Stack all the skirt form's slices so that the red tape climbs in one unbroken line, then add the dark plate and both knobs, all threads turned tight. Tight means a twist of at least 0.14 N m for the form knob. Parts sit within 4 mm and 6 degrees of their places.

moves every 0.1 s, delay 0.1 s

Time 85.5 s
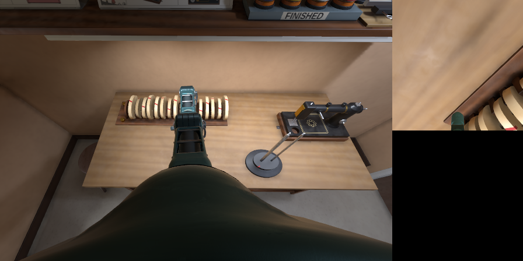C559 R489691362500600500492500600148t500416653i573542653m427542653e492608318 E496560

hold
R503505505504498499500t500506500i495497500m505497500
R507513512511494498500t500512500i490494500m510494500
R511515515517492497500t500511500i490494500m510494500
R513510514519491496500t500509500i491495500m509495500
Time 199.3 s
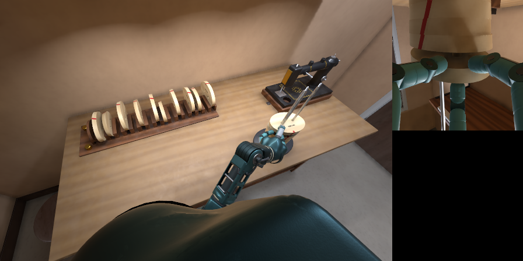C554 R582633346554526580435452559027t500478651i520511651m482510651e506644264 E464554

R500512499t500496501i503502502m495503502
R501515502
R502512502i503502501m496502501
R501506502
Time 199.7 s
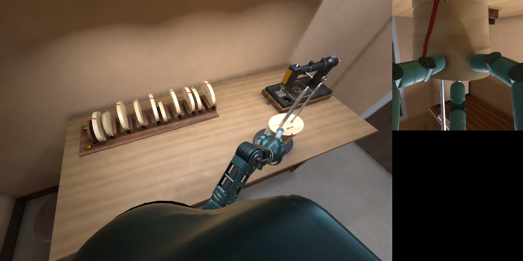C554 R582637345553529579437452561034t500474652i522513653m478512653e506644264 E464554

hold
R500500500
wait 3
R491493491
R481487485500499501500
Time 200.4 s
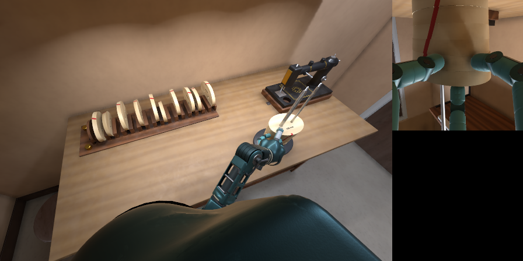C554 R583638346554529579437452561036t500474652i523513652m477513652e506644264 E464554

R464492493499495503500
R450500509498492506500
R444508528497488509500
R446511544496485511500
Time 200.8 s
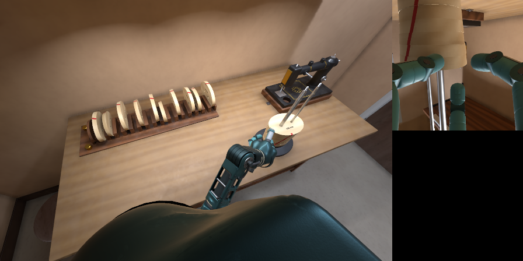C554 R568636344547533582435450558036t500474652i523513652m477513652e502645261 E464554

R449511554496484512500
R451509557495483512500
R448508554495483512500
R444507549494483512500
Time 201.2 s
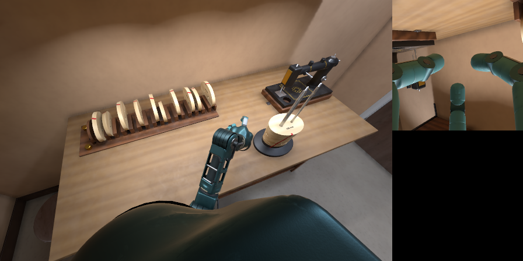C554 R545640365522544587433442546036t500474652i523513652m477513652e502642271 E464554

R441506547493483512500
R440504546493483512500
R441502544493484512500
R444500541493485512500
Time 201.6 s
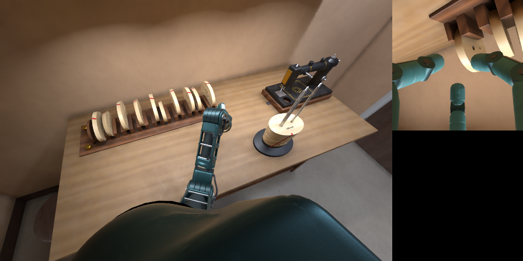C554 R520643385493553584433434536036t500474652i523513652m477513652e501635287 E464554

R454499532494489509500
R466499521496492506500
R482500510
hold
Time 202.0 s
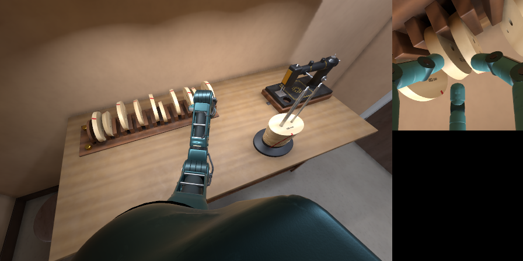C554 R499644398471558576437429531036t500474652i523513652m477513652e498625300 E464554

R500500500500500501500
hold
hold
hold
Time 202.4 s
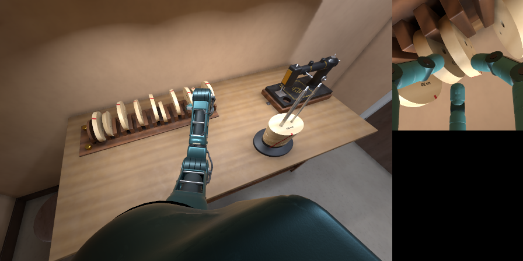C554 R497644399470558576438428530036t500474652i523513652m477513652e497625301 E464554

hold
R499504505
R497508511500500499500
R495509513
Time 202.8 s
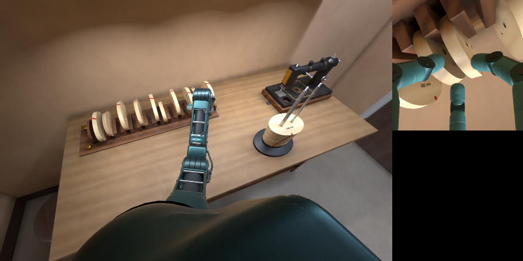C554 R497645401470558576438428530036t500474652i523513652m477513652e497624302 E464554

R495508511
R496507509
R497506507
R498504504
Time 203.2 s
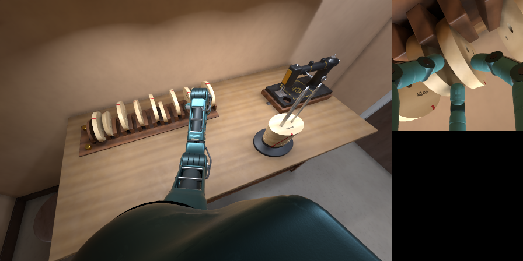C554 R495648405470558576437428530036t500474652i523513652m477513652e496622304 E464554

hold
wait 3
R501500500
hold
hold
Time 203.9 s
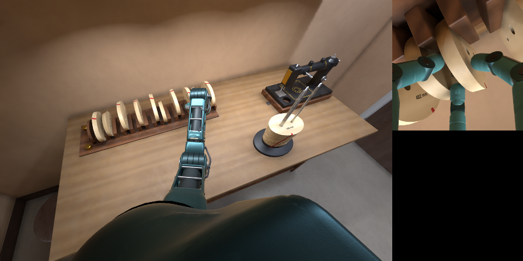C554 R495649406470558576437428530036t500474652i523513652m477513652e496621305 E464554

hold
Rt500505500i496498500m504498500
R501500500
Rt500505500i496498500m504498500
R501500501499500501500t500505500i500500499m504498500
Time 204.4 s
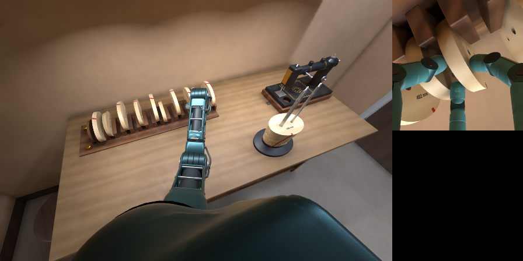C554 R495649406470558576437428530029t500478652i521512653m480511652e496621305 E464554

Rt500505500i500500499m504498500
Rt500505500m504498500
R501500500500499500500t500505500m504497500
R501500500500499501500t500505500m504497500
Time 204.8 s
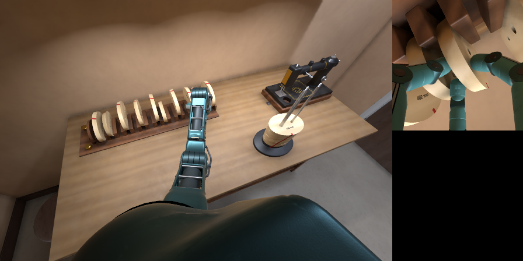C554 R495649406470558575438428531023t500484653i522513652m484509652e496621305 E464554

R501500500500499502500t500505500i499500500m504497500
R501500501500499502500t500505500m505497500
R501500501499498502500t500506500m505497500
R502500501499498502500t500506500i499500500m505497500
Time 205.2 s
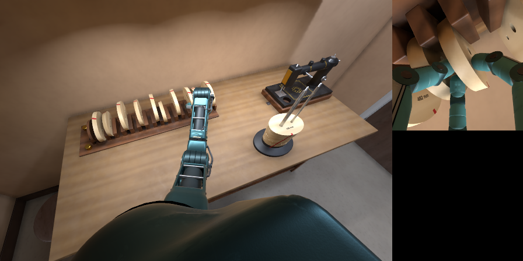C554 R496649407467558575439427530017t500489653i523513653m489506653e497621305 E464554

R502500501499498503500t500506499m505497499
R502501500t500503499i498499499
R501500500499499502500t500513492i482490492m514492490
Rt500523485i469482482m526485479
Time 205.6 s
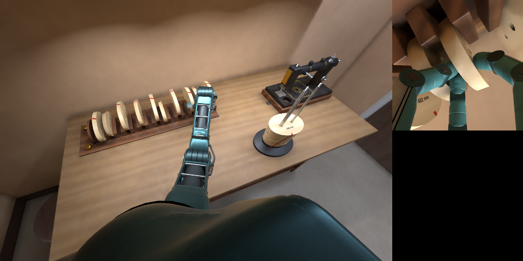C554 R496649407463558573440425529013t500492653i525514653m493504653e499619306 E464554

R501500501t500522485i469482481m526485478
R502498499t500524483i467481478m528484475
R504492493502500501500t500526481i464479475m530482472
R507485485504500501500t500529478i462478471m533481467
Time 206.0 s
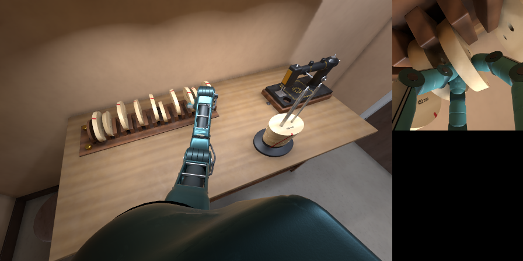C554 R497649406462558572441425529009t500494652i522513653m495503651e500619307 E464554

R511477476506500502500m533481468
R514469469507500503500
R516463462509500504500i462478472
R518459458511501505500
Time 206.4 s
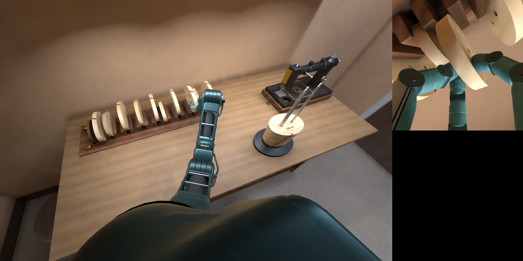C554 R501638396461550577444421523008t500495652i522513652m495503651e502625300 E464554

R523458461511505509500
R528460469512511514500
R533465477512516519500
R536468483511519523500
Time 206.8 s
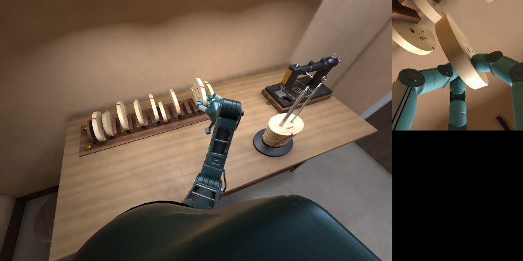C554 R512621382465531588459410515008t500495652i522513652m495503651e507632289 E464554

R537469486510520525500
R537470486510520525500
R537469485511519524500
R538468484511519524500
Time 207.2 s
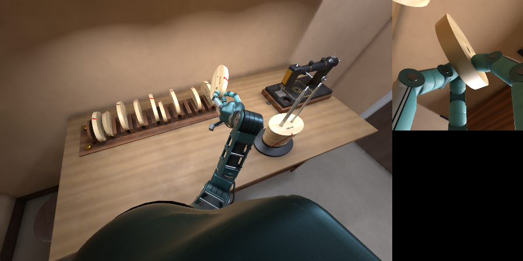C554 R528607375486508599497400508008t500495652i522513652m495503651e513635283 E464554

R538469484511519525500
R539469484511519526500
R539468483511519526500
R539467482511518525500
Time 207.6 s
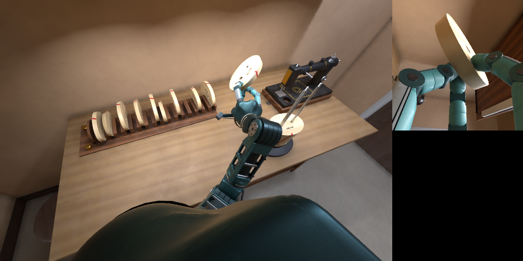C554 R546594369514493599533406488008t500495652i522513652m495503651e518635279 E464554

R540468482512517525500
R541468481512517526500
R541468480512517526500
R539469480512516525500
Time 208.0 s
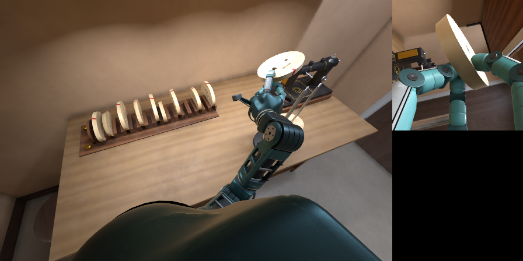C554 R564580361542488590559428463008t500495652i522513652m495503651e525632279 E464554

R532474482510514521500
R523480486508510516500
R513489492505506509500
hold
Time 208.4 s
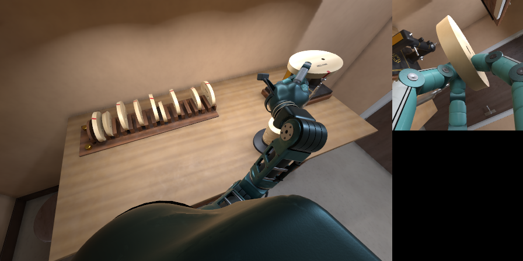C554 R577570353561492579567453443008t500495652i522513652m495503651e533627280 E464554

hold
hold
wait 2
R499499499
hold
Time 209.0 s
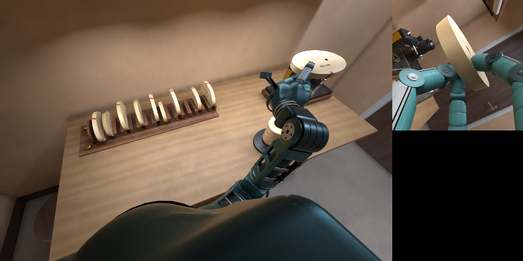C554 R577570353561492578567453443008t500495652i522513652m495503651e533626280 E464554

hold
hold
R505506497500499499500
R510513493500498499500
R513516489499498500500
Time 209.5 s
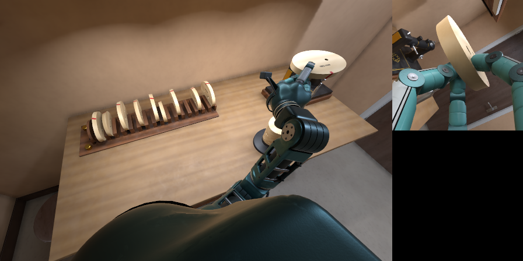C554 R578571353561492579567453443008t500495652i522513652m495503651e534627279 E464554

R513516488499498500500
R510516491
R506516495499499500500
R502514498
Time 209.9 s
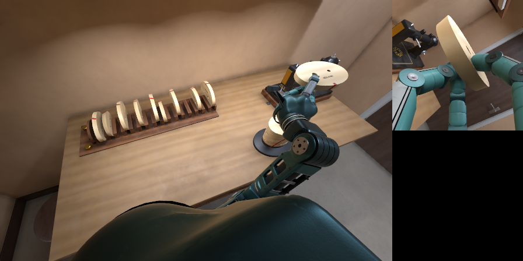C554 R583578349559493581569452445008t500495652i522513652m495503651e533630273 E464554

R500511499
R500510499
R500510500
R500512500
